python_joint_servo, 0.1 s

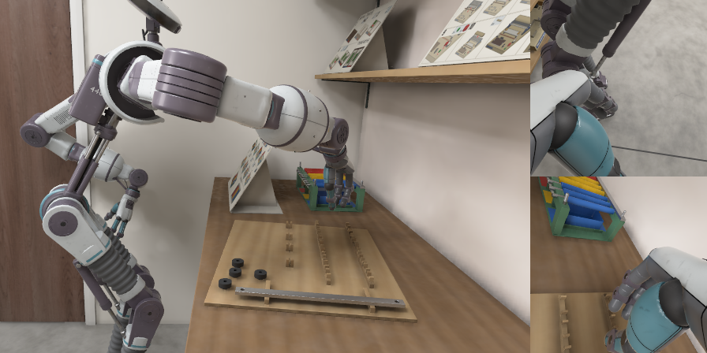R joints 85 94 -73 118 86 -39 -3, 581 -474 946, 3 0 -100, 90 44 3, 24, tips 21 35 153, 33 80 154, 9 80 154. L joints -34 35 8 128 50 -87 -62, -4 355 619, -53 33 -78, -1 92 39, 119, tips 21 14 152, 30 -130 154, 6 -130 154. Torso joints 455. Base. Camera -115 -1417 1280, 42 88 -23, 91 -42 6
right.servo_j([1.491, 1.640, -1.279, 2.054, 1.509, -0.673, -0.045])
right.gripper.move(0.024)
right.move_thumb(0.021, 0.035, 0.153)
right.move_index(0.033, 0.080, 0.154)
right.move_middle(0.009, 0.080, 0.154)
left.servo_j([-0.601, 0.615, 0.137, 2.232, 0.865, -1.514, -1.076])
left.gripper.move(0.119)
left.move_thumb(0.021, 0.014, 0.152)
left.move_index(0.030, -0.130, 0.154)
left.move_middle(0.006, -0.130, 0.154)
torso.move(0.455)
base.move(0.000, 0.000, 0.000)

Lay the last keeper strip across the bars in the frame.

right.servo_j([1.555, 1.730, -1.387, 2.011, 1.769, -0.654, -0.401])
left.servo_j([-0.600, 0.615, 0.135, 2.230, 0.863, -1.515, -1.075])
